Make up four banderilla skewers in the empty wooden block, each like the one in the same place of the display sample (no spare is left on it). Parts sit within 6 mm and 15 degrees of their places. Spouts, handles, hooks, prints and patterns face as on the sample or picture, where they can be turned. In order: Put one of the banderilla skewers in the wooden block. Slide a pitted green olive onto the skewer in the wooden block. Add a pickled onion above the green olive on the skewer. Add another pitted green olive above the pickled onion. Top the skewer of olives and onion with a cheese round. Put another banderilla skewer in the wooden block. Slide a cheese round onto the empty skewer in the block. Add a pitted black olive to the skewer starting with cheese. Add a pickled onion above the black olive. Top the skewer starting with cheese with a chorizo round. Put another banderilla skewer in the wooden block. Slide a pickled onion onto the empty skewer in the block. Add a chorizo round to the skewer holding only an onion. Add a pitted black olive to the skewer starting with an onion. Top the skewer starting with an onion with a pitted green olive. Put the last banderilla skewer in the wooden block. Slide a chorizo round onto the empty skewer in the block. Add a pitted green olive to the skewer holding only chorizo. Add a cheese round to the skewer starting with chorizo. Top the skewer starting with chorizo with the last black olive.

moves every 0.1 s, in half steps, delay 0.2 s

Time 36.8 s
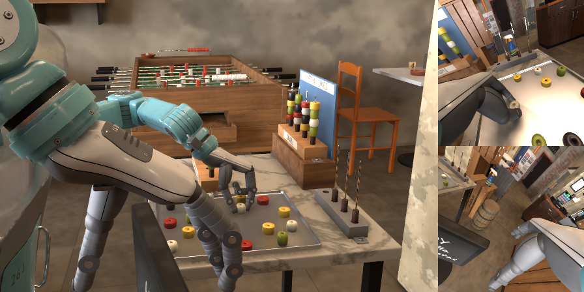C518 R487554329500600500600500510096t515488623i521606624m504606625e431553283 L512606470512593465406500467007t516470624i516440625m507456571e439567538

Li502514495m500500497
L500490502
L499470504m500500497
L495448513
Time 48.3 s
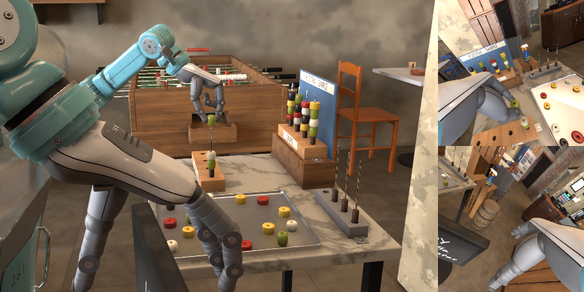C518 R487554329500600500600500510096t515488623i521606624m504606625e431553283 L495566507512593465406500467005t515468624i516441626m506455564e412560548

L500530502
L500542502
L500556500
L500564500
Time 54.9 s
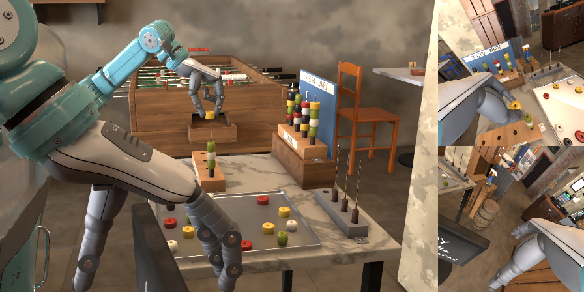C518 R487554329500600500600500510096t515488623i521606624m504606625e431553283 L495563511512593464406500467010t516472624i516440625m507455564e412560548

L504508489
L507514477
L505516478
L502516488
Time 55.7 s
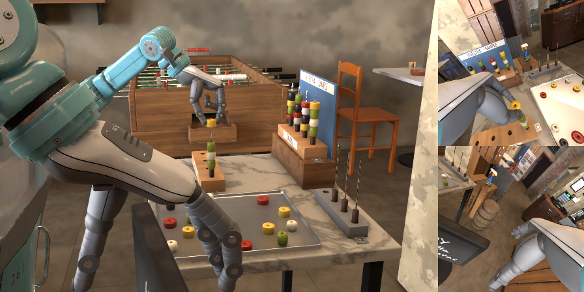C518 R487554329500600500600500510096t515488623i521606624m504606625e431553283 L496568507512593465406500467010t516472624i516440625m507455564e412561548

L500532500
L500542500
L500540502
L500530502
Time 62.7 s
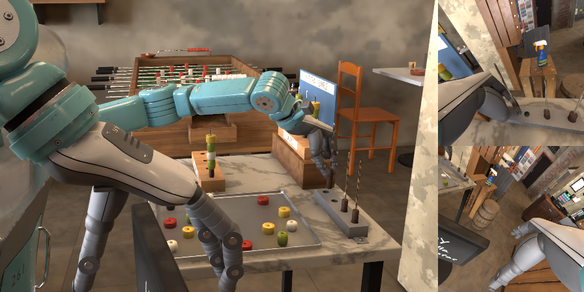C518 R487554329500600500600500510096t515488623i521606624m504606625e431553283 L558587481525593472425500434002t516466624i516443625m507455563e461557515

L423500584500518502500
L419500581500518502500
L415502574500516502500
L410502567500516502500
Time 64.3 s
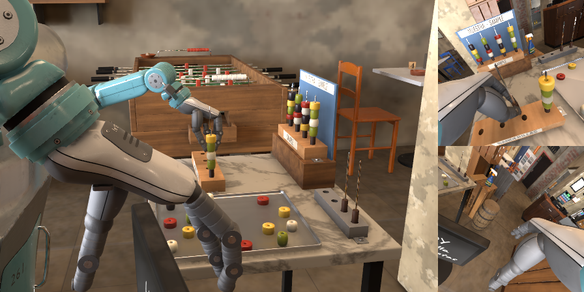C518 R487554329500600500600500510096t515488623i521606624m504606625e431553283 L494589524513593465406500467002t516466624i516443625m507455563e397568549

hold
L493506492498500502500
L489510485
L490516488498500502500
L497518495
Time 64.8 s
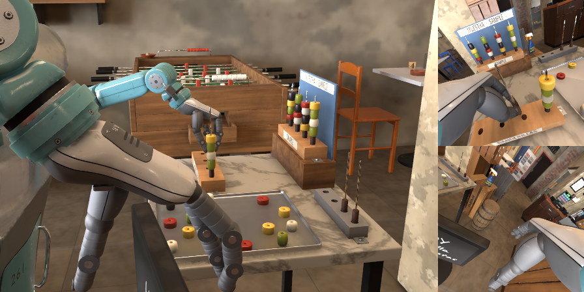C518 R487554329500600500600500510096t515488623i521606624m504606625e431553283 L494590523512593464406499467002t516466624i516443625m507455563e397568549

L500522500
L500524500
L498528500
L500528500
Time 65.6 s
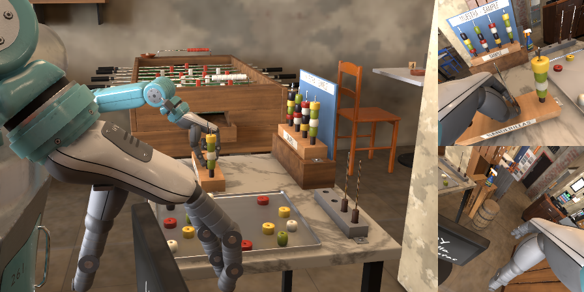C518 R487554329500600500600500510096t515488623i521606624m504606625e431553283 L493599522511592463406498467002t516466624i516443625m507455563e394569549

L500500500t500495499i500504499
L500498500t499500500i500501500
Lt500501500i500499500
L502498500t500502500i500499500
L502496500t501502500i500498500
L500492500t501503500i500497500
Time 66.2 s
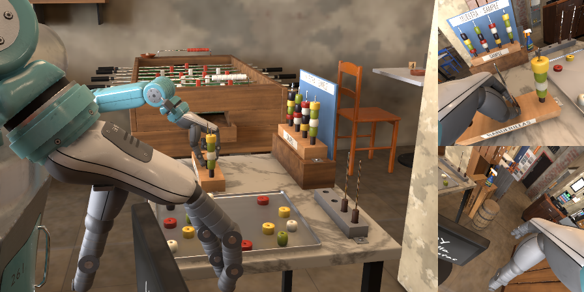C518 R487554329500600500600500510096t515488623i521606624m504606625e431553283 L493598522511592463406498467004t515468624i516441625m507455563e394569549

L500474500t500508500i499491500m500501504
L500454500t499513500i499486500
L500430498i499487500m500501508
L502412492t500507500i500492500
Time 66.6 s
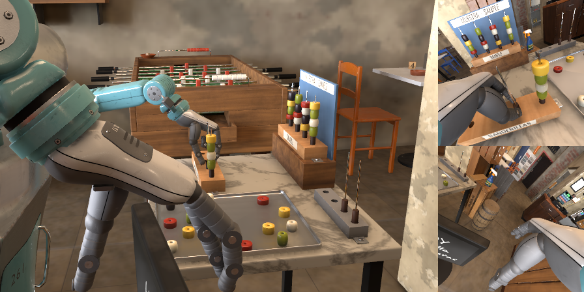C518 R487554329500600500600500510096t515488623i521606624m504606625e431553283 L493595522511592463406499467013t515473624i515435625m507456565e396568549

L508402481m500500506
L515404468
Re500502500 L525418448e569468492
L533438429e573464485
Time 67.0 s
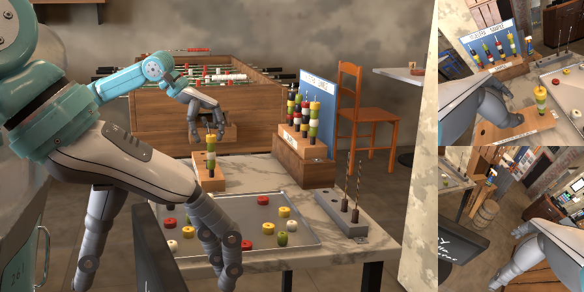C518 R487553329500600500600500510096t515488623i521606624m504606625e431553283 L494577520511592463406499467026t515482624i515424625m507457573e405565549

L539466414m500500501e573468483
L542492407e570476480
L543516405502500498500e564482479
L542532407e560488478
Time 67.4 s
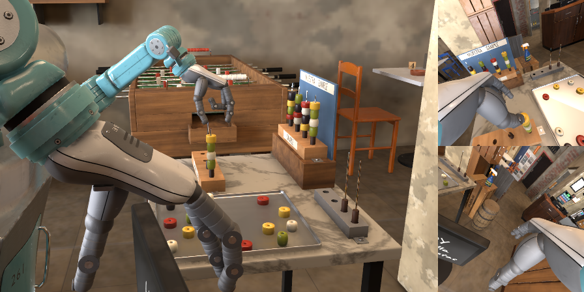C518 R487554329500600500600500510096t515488623i521606624m504606625e431553283 L501566505511592464406498467027t515482624i515424625m507457574e420558546

L540544410e558492476
L541548413
L539548414
L539548414
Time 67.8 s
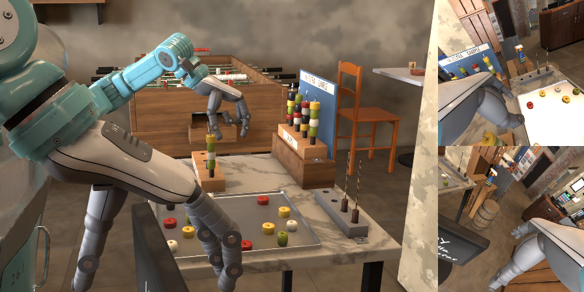C518 R487554329500600500600500510096t515488623i521606624m504606625e431553283 L509572485512593465406499467027t515482624i515424625m507457574e433556540

L539550414
L541550415
L538554416500500498500e561506452
L535560424
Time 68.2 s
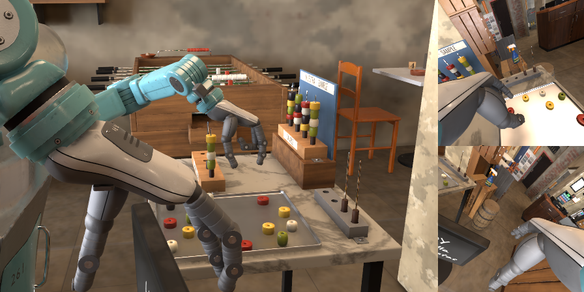C518 R487554329500600500600500510096t515488623i521606624m504606625e431553283 L517583467511593465406499467027t515482624i515424625m507457574e447558531

L526560444
L516556464
L507538485
L501518494
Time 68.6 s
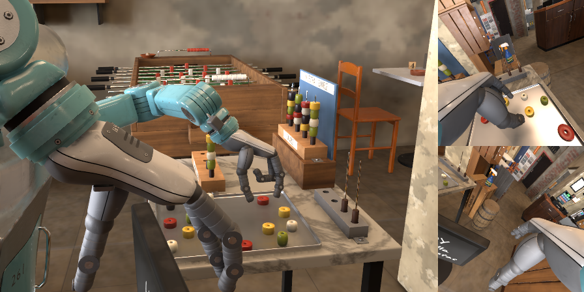C518 R487554329500600500600500510096t515488623i521606624m504606625e431553283 L524596453512593465406500467027t515482624i515424625m507457574e456561523

hold
hold
hold
L503510495t500497500i500503500
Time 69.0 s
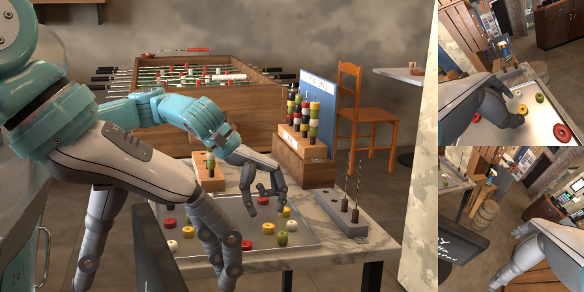C518 R487553329500600500600500510096t515488623i521606624m504606625e431553283 L524599452512593465406500467027t515482624i515424625m507457574e456563523

L505520487t500495500i500505500
L505528485t500495500i500505500
L504530489t500495500i500505500
L503526495t500496500i500505500
L500518498t500496500i500505500
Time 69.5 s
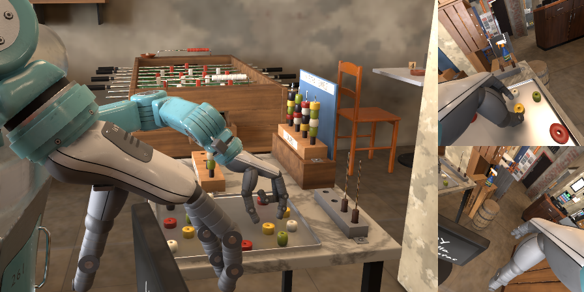C518 R487554329500600500600500510096t515488623i521606624m504606625e431553283 L525603449512593465406500467020t515478625i515429625m507457574e458565521

L500508500t500495500i500505500
Lt500495500i500505500e497494503
Lt500495500i500505500
L500500500t500499500i500501500
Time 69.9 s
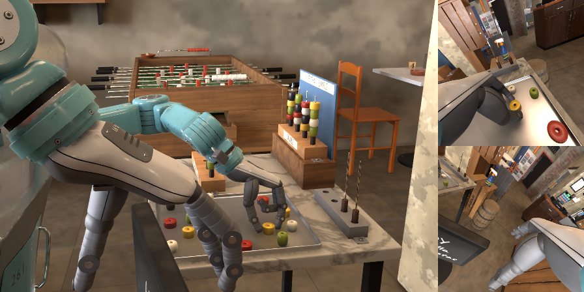C518 R487554329500600500600500510096t515488623i521606624m504606625e431553283 L525606449512593465406500467011t515472625i515435626m507457574e458566521

Lt500494498i501506498m500500499
Lt501488496i502512496m500500497
Lt501485495i502515495
Lm500500497
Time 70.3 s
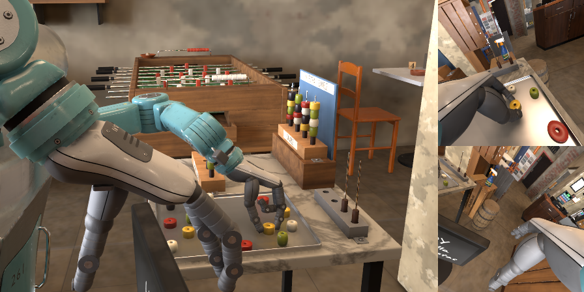C518 R487554329500600500600500510096t515488623i521606624m504606625e431553283 L525606449512593465406500467009t515471624i515437625m507457574e458565521

Lt501486496m500500497
Lm500500497
Lm500500497
L499488504
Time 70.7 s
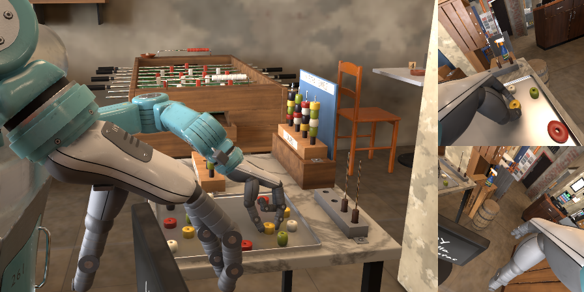C518 R487554329500600500600500510096t515488623i521606624m504606625e431553283 L525606449512593465406500467007t515469624i515438625m507456570e458565521

L496466509m500500497
L488446526
L476436554m500500497
L465434576
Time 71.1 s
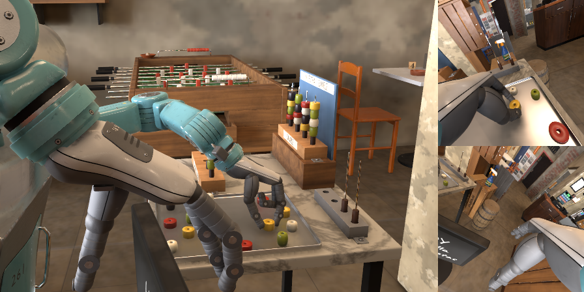C518 R487554329500600500600500510096t515488623i521606624m504606625e431553283 L524600451512593465406500467007t515469624i515438625m507456566e456563523

L461438588e430478559
L460440592m500499498e427482554
L460440592e426490550
L460440592e425490543
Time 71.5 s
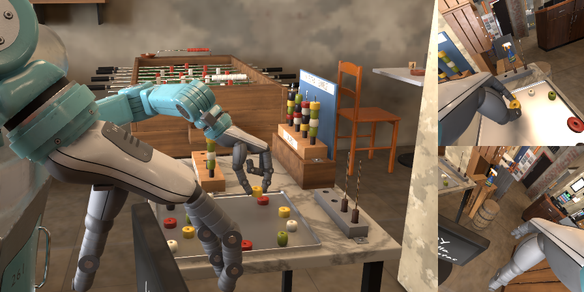C518 R487554329500600500600500510096t515488623i521606624m504606625e431553283 L516587469513593465406500467007t515469624i515438625m507456564e443559535

L460440592
L460440594
L460444594
L460444594
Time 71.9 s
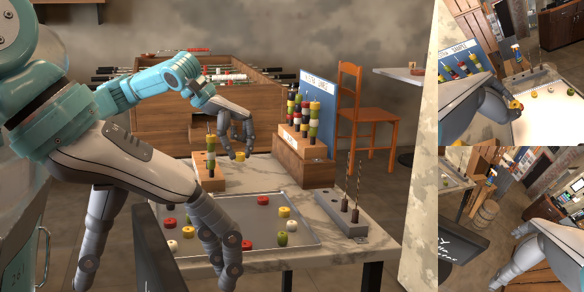C518 R487553329500600500600500510096t515488623i521606624m504606625e431553283 L509576486513593465406500467008t515469624i515438625m507455563e428558543

L460446594
L459454598
L456466601
L457482595
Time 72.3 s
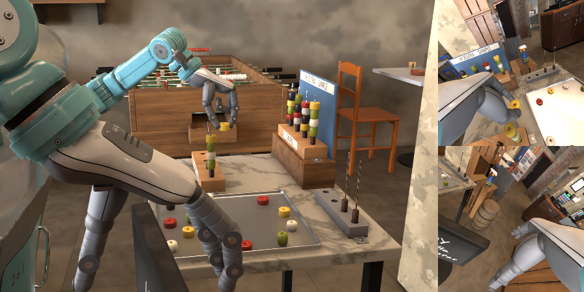C518 R487554329500600500600500510096t515488623i521606624m504606625e431553283 L501564505512593465406500467008t515469624i515438625m507455562e417559547

L465500578
L478512555
L490512527
L498508508
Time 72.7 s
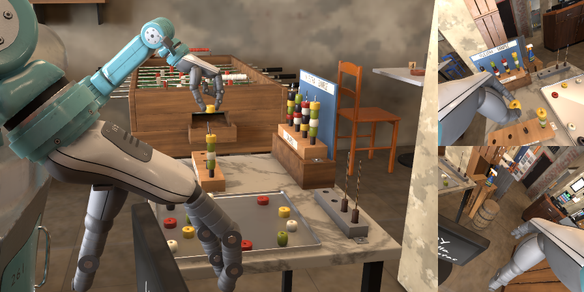C518 R487554329500600500600500510096t515488623i521606624m504606625e431553283 L493562525512593464406500467008t515469624i515438625m507455562e408562549

L500504500
hold
hold
L501506486
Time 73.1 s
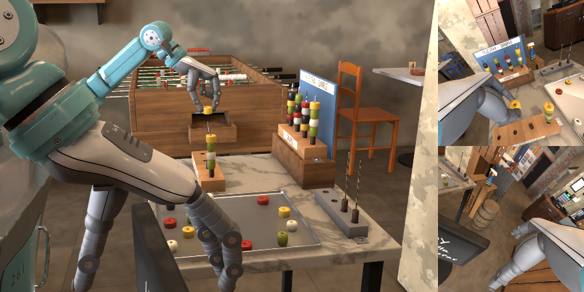C518 R487554329500600500600500510096t515488623i521606624m504606625e431553283 L492563526512593465406500467008t515469624i515438625m507455562e407562549

L503514476
L503518478
L500518490
L501518496
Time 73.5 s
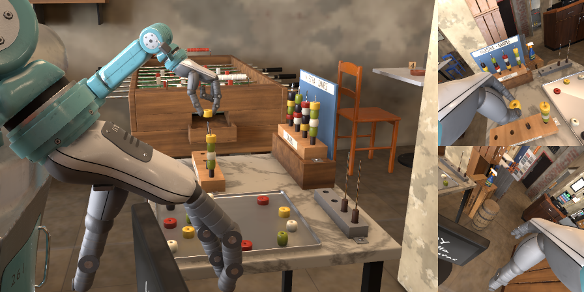C518 R487554329500600500600500510096t515488623i521606624m504606625e431553283 L493566522512593465406500467008t515469624i515438625m507455562e406563549

L500520498
L500524500
L500532502
L500548500
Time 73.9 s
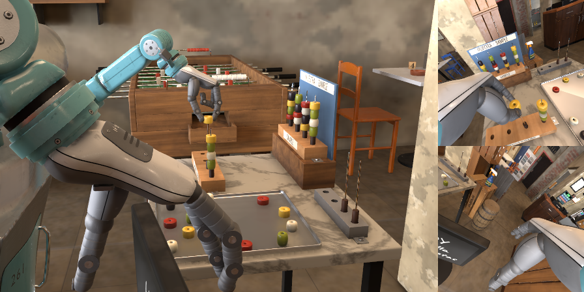C518 R487554329500600500600500510096t515488623i521606624m504606625e431553283 L493569522513593465406500467008t515469624i515438625m507455562e405564549

L500566500
L500576502
L500576500
L500572500
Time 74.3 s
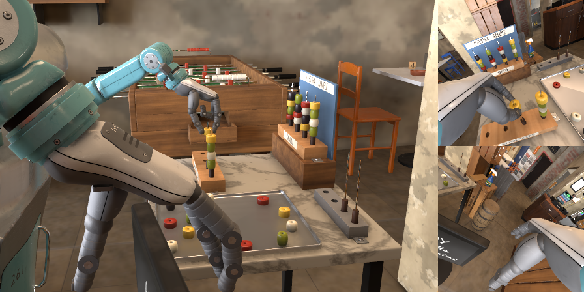C518 R487554329500600500600500510096t515488623i521606624m504606625e431553283 L493580522513593465406500467008t515469624i515438625m507455562e400567549

L500568500
L500554500
L500538500
L500522500
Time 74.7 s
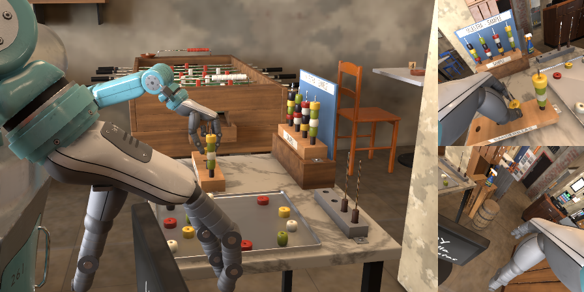C518 R487554329500600500600500510096t515488623i521606624m504606625e431553283 L493593522513593465406500467008t515469624i515438625m507455562e396568549

hold
hold
L500504500t502490497i502510497
L500502500t501497499i501504499
Lt500501500i500499500
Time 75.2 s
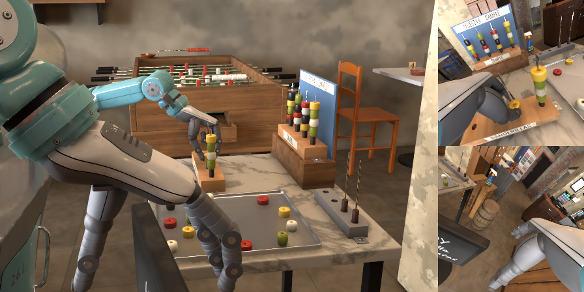C518 R487554329500600500600500510096t515488623i521606624m504606625e431553283 L493594522513593465406500467008t515469624i515438625m507455562e395568549

L502500500
L502498500t500501500i500498500
L500492500t500502500i500498500
L500474500t500506500i500494500m500500502
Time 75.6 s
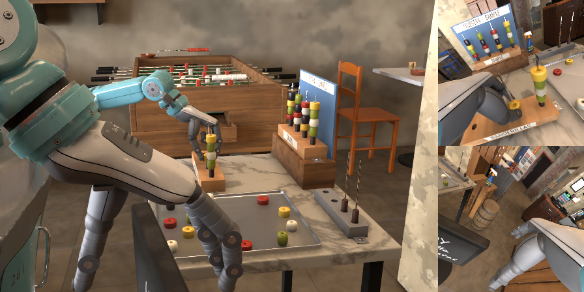C518 R487554329500600500600500510096t515488623i521606624m504606625e431553283 L493594522512593465406500467011t516472624i515436625m507455562e395568549

L500452500t500509500i500491500m500501506
L500428498
L501410494m499500506
L500400480m499500506
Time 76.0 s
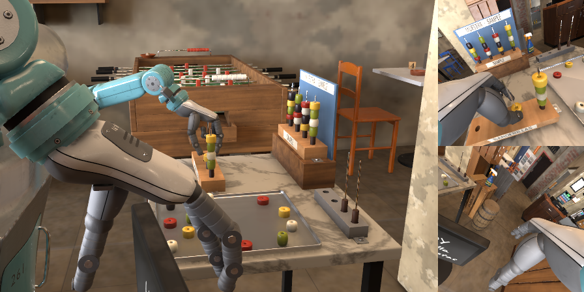C518 R487553329500600500600500510096t515488623i521606624m504606625e431553283 L493585522512593465406500467023t516479624i515427625m507456567e398567549

Re500500502 L502402464e550470494
L503424437m500500503
L504452415
L505492401
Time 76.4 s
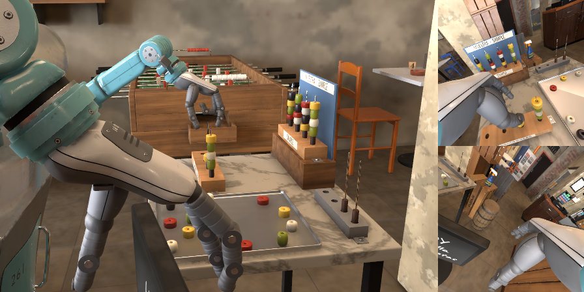C518 R487554329500600500600500510096t515488623i521606624m504606625e431553283 L493567516512593465406500467025t516481624i516426625m506457573e408562549

L505522399
L504544403
L503556407
L503560409e537494491
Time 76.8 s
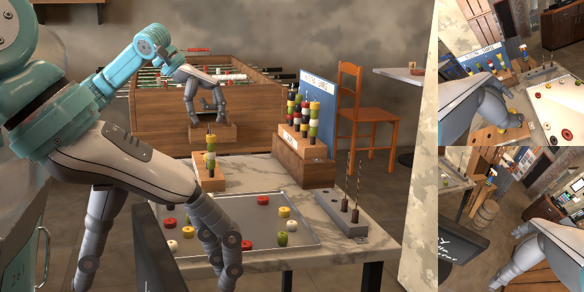C518 R487553329500600500600500510096t515488623i521606624m504606625e431553283 L494567496512593465406500467025t516481624i516426625m506456574e417559546

L505564411
L505562411
L505564411
L502564413
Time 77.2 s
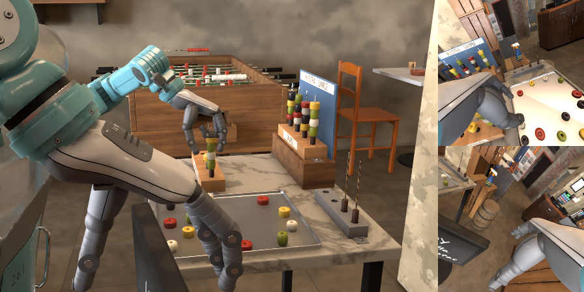C518 R487553329500600500600500510096t515488623i521606624m504606625e431553283 L494579477512593465406500467025t516481624i516426625m506456574e427558543

L501564416
L502558431e560506466
L503550449
L501532474
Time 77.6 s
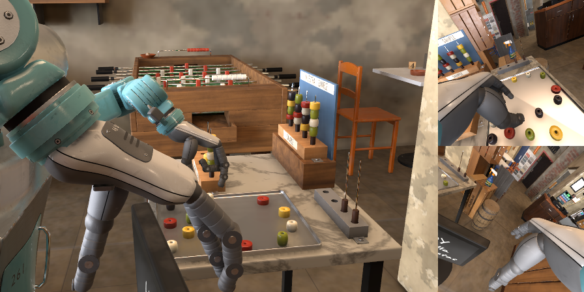C518 R487554329500600500600500510096t515488623i521606624m504606625e431553283 L495594458512593465406500467025t516481624i516426625m506456574e441559536

L500516490
L500506498
hold
hold
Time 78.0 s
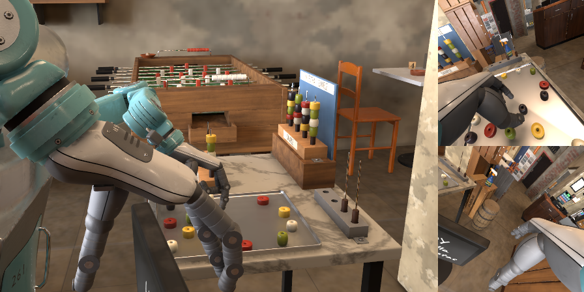C518 R487553329500600500600500510096t515488623i521606624m504606625e431553283 L495598454512593465406500467025t516481624i516426625m506456574e445561533

hold
L501508494t500496500i500504500
L505516487
L507524485t499496500i499504500
L504528489t499497500i499504500
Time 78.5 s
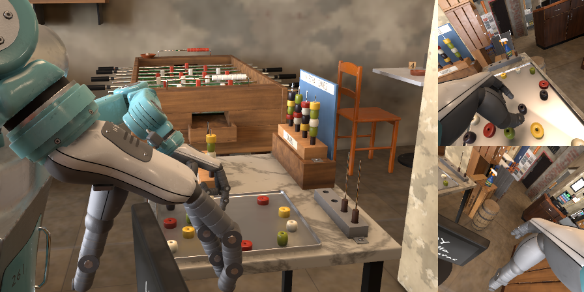C518 R487553329500600500600500510096t515488623i521606624m504606625e431553283 L495600453512593465406500467022t516479624i516428625m506456574e446561532

L501524494t500497500i500504500
L500518498t500497500i500505500
Lt500497500i500505500
Lt500497500i500505500
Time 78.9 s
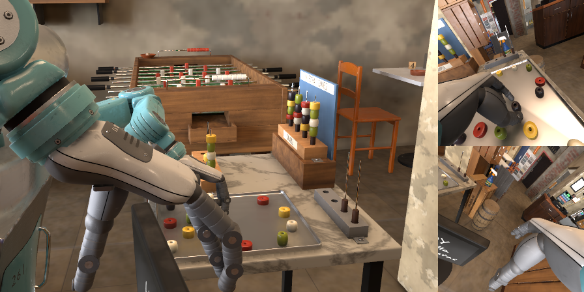C518 R487554329500600500600500510096t515488623i521606624m504606625e431553283 L496605451512593465406500467016t515475624i515432625m506456574e448564531

Lt500497500i500505500
Lt500496500i501505500
Li501505500
Lt499500500i500502500
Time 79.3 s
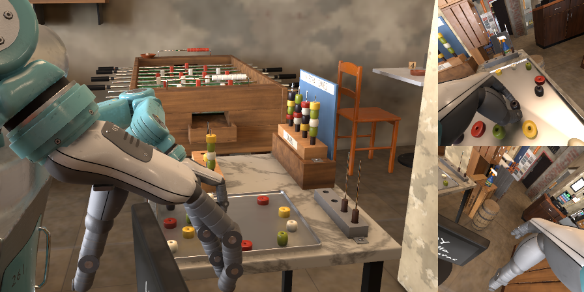C518 R487554329500600500600500510096t515488623i521606624m504606625e431553283 L496605451512593465406500467010t515472624i515438626m506456574e448564531

Lt500495499i500506498m500500499
Lt501490497i502510496m500500497
Lt501487496i502512495
Li502510496m500500497
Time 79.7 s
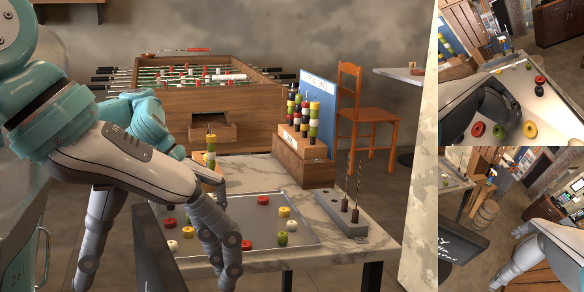C518 R487554329500600500600500510096t515488623i521606624m504606625e431553283 L496605451512593465406500467008t515471624i516441625m506456573e448564531

Lt501487497i501511497m500500497
L500488502m500500497
L499468506t501488497i502512496m500500497
L500446520
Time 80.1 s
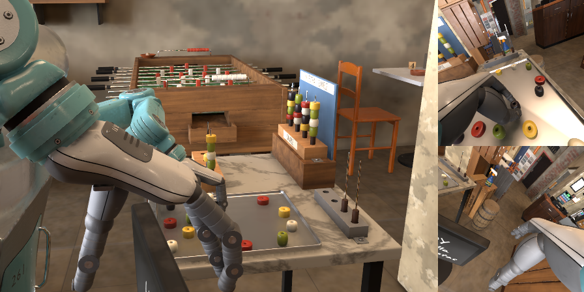C518 R487554329500600500600500510096t515488623i521606624m504606625e431553283 L496605451512593465406500467006t516469624i516441625m506456569e448564531

L499432543m500500497e458468526
L497424563e439472538
L496422575m500500497e430478540
L496424579
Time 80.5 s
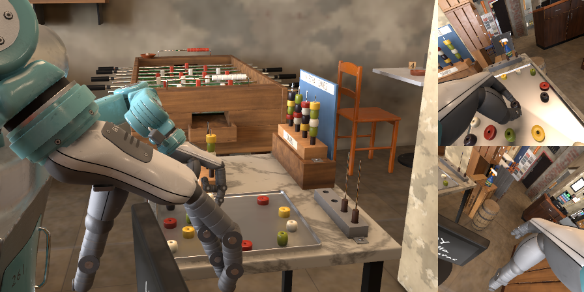C518 R487553329500600500600500510096t515488623i521606624m504606625e430553283 L496592460512593465406500467005t516469624i516442625m506456566e440558536

L496426579
L495428581m500499498
L494430585
L495438591
